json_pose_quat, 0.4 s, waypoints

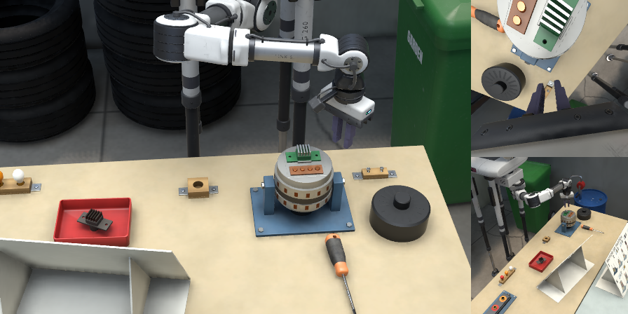R 615 170 154, 1 0 -100, -74 -67 -1, 20. Base. Camera 1876 -158 1261, -74 5 -67, 8 100 0
{"arm": {"position": [0.615, 0.170, 0.154], "rotation": [0.002, -0.914, 0.406, -0.002], "gripper": 0.020}, "base": [0.000, 0.000, 0.000]}

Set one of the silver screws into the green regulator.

{"arm": {"position": [0.583, 0.238, 0.073], "rotation": [0.002, -0.742, 0.670, 0.001]}}
